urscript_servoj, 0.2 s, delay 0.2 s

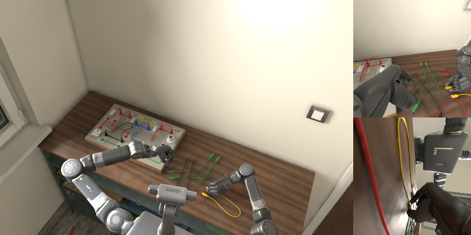R joints 80 25 -63 69 130 -98 -142, 494 -24 851, 0 77 -64, -99 8 10, 3, tips 12 34 125, 15 60 127, 7 43 74, -10 41 66, -21 39 60. L joints 121 76 -99 123 92 -45 65, 483 193 967, 0 -64 -77, -100 -1 0, 18, tips 15 -24 124, 15 -70 125, 6 -43 74, -10 -40 66, -21 -39 60. Torso joints 169. Base. Camera -387 -254 2364, 61 30 -74, 46 -89 2
servoj([1.3926, 0.4308, -1.0990, 1.2076, 2.2626, -1.7050, -2.4860]) # right
rq_move(248) # right
set_thumb([0.012, 0.034, 0.125]) # right
set_index([0.015, 0.060, 0.127]) # right
set_middle([0.007, 0.043, 0.074]) # right
set_ring([-0.010, 0.041, 0.066]) # right
set_little([-0.021, 0.039, 0.060]) # right
servoj([2.1168, 1.3182, -1.7313, 2.1420, 1.6054, -0.7769, 1.1284]) # left
rq_move(208) # left
set_thumb([0.015, -0.024, 0.124]) # left
set_index([0.015, -0.070, 0.125]) # left
set_middle([0.006, -0.043, 0.074]) # left
set_ring([-0.010, -0.040, 0.066]) # left
set_little([-0.021, -0.039, 0.060]) # left
set_torso([0.169])
set_base([0.000, 0.000, 0.0000])

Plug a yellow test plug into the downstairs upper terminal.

servoj([1.3923, 0.4252, -1.1036, 1.1999, 2.2603, -1.7082, -2.4801]) # right
rq_move(255) # right
set_thumb([0.017, 0.056, 0.116]) # right
set_index([0.020, 0.035, 0.117]) # right
set_middle([0.007, 0.043, 0.071]) # right
set_ring([-0.010, 0.041, 0.063]) # right
set_little([-0.021, 0.039, 0.057]) # right
servoj([2.1176, 1.3177, -1.7309, 2.1411, 1.6064, -0.7775, 1.1279]) # left
rq_move(207) # left
set_index([0.015, -0.069, 0.125]) # left
set_middle([0.006, -0.044, 0.074]) # left
set_ring([-0.010, -0.040, 0.065]) # left
set_little([-0.021, -0.039, 0.059]) # left
set_base([0.000, 0.000, -0.0001])
